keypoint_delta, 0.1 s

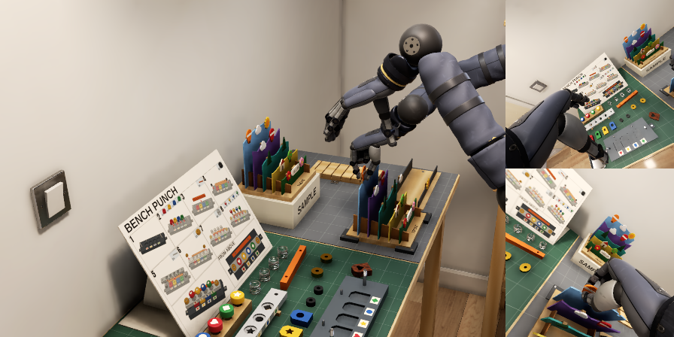R 254 748 1516, -4 100 3, -89 -5 46, 0, tips 16 38 124, 16 57 125, 6 45 63, -11 43 56, -22 42 51. L 194 498 1178, 0 100 0, 89 0 -45, 96, tips 15 12 123, 21 -106 124, 4 -106 125, -13 -107 122, -28 -104 102. Base. Camera 929, -2 43 90, 100 4 0

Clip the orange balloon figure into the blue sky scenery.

R503503501497501499497500499t502511496i501490496m500500500r500500500l500500500 L500500500 B500500500
